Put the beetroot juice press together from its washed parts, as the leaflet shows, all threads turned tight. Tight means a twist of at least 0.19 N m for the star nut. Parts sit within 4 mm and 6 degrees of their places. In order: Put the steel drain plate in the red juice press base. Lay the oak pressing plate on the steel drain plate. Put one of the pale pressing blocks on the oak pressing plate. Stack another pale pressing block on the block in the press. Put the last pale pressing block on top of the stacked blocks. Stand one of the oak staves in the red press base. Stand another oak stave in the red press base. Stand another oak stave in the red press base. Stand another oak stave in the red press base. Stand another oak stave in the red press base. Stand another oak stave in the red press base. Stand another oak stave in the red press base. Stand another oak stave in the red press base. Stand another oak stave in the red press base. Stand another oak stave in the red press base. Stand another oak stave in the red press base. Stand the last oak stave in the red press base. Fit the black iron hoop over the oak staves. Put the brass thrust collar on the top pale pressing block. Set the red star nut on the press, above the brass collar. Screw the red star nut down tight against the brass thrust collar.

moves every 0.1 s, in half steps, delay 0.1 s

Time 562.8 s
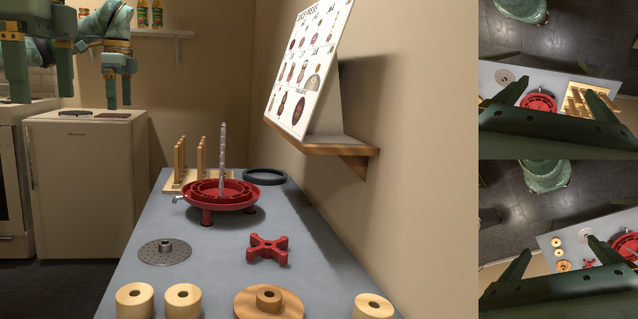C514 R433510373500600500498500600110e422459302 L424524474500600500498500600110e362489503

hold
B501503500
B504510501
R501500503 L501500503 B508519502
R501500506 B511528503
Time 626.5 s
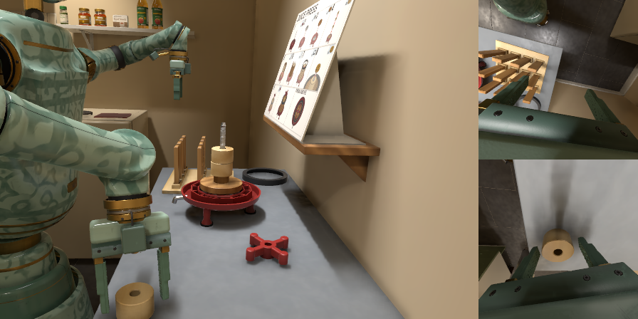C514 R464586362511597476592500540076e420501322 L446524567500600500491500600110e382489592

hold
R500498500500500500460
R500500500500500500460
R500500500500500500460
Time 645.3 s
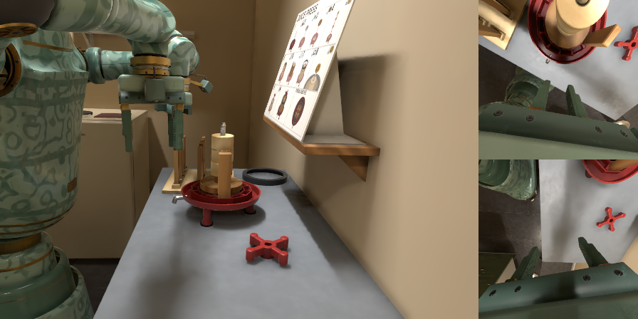C514 R463535403504599488592500538076e442480340 L461544452501600500548499412032e454491525

L485506550501464503500
L499506555502464501500
L510508560502464501500
L518508563500464500500
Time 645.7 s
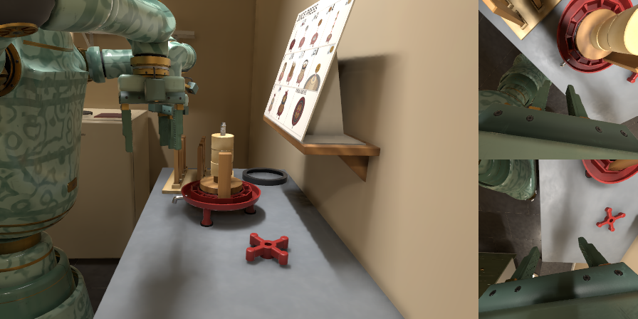C514 R463535403504599488592500538076e442480340 L459546463501600500571500429032e451489537

L520506564500464500500
L521506565502464501500
L521506562502466501500
L521508562500466500500
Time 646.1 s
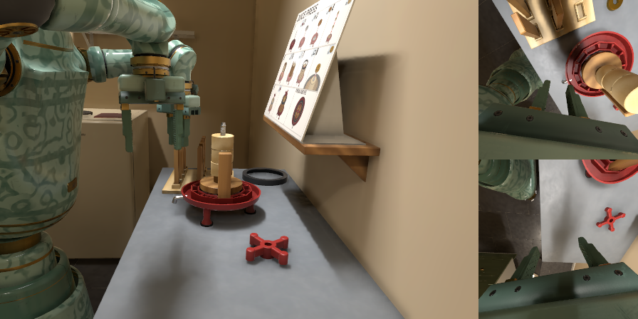C514 R463535403504599488592500538076e442480340 L464548478500600500587500451032e446489549

L521508565500464500500
L521506565502464501500
L521506562502466501500
L520506559501466498500
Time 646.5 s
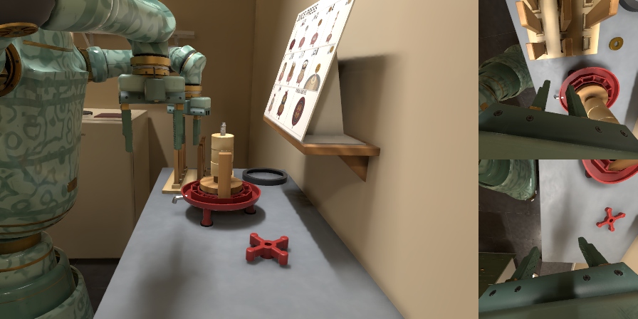C514 R463535403504599488592500538076e442480340 L468549492500600500597500477032e440489559

L520506559501466498500
L516504552500472500500
L510502536500482500500
L505502521503490499500
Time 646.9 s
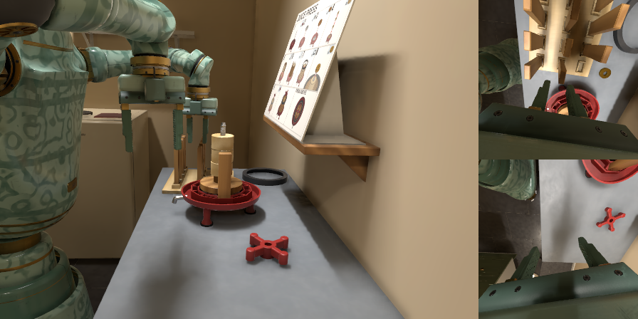C514 R463535403504599488592500538076e442480340 L472551504500600500600500500032e435490566

L503500507503494499500
L502500501500498500500
hold
hold
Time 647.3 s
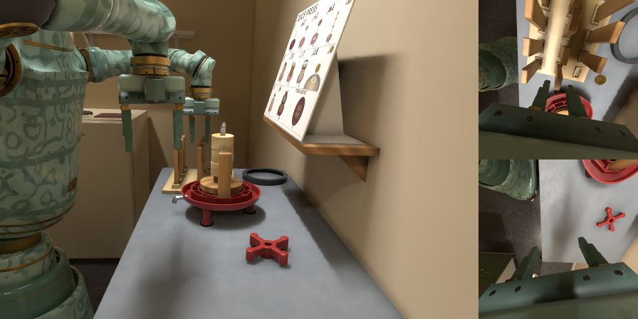C514 R463535403504599488592500538076e442480340 L473551506500600500600500503032e435490566

L498506499
L499516497
L499526497
L498532499
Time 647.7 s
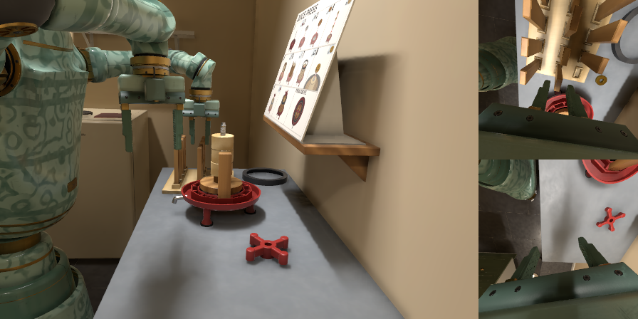C514 R463535403504599488592500538076e442480340 L473554505500600500600500503032e435492566

L498528499
L498520499
L498510499
hold
